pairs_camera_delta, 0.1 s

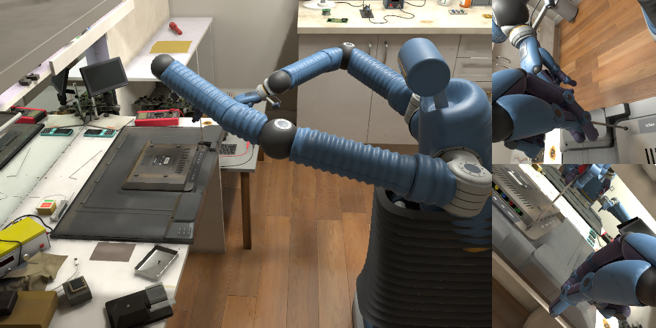R -36 -148 1914, -32 82 48, -95 -25 -20, 2, tips 16 29 144, 15 57 142, 6 35 83, -9 31 70. L -185 -164 1777, -7 77 64, -91 21 -36, 0, tips 17 -53 142, 24 -36 139, 5 -46 143, -9 -36 58. Camera 952, -3 -85 -52

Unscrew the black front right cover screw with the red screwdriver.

R: position x=+0 y=+0 z=+0 grip=+1 thumb thumb_x=-1 thumb_y=-3 thumb_z=+0 index index_x=+0 index_y=+0 index_z=+0 middle middle_x=+0 middle_y=+0 middle_z=+0 ring ring_x=+0 ring_y=+0 ring_z=-1 | L: position x=+1 y=+4 z=-2 rotation rx=-0.3 ry=-6.7 rz=-4.1 thumb thumb_x=+2 thumb_y=-22 thumb_z=-8 index index_x=-6 index_y=+9 index_z=-5 middle middle_x=+0 middle_y=+21 middle_z=-12 ring ring_x=+0 ring_y=+0 ring_z=+1
